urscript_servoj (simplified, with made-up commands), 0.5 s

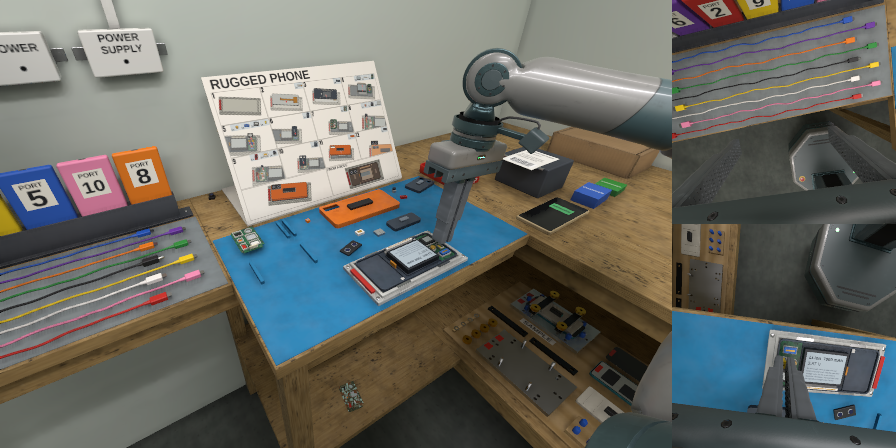R joints 135 75 -120 116 111 -95 36, 458 -433 42, -1 10 -99, -7 99 10, 5. L joints 145 35 -123 92 132 -94 44, 554 248 227, 0 0 -100, 0 -100 0, 128. Torso joints 462. Base. Head -28 34. Camera 132 -43 384, 73 -39 -56, -47 -88 0
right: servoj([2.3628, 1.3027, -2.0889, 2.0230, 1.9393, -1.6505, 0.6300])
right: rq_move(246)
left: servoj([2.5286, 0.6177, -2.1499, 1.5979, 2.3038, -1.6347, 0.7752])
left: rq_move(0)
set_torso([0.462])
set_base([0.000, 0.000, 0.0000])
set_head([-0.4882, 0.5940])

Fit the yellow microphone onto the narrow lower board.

right: servoj([2.3437, 1.3128, -2.0935, 2.0362, 1.9208, -1.6324, 0.6311])
right: rq_move(255)
set_base([0.000, 0.000, 0.0001])
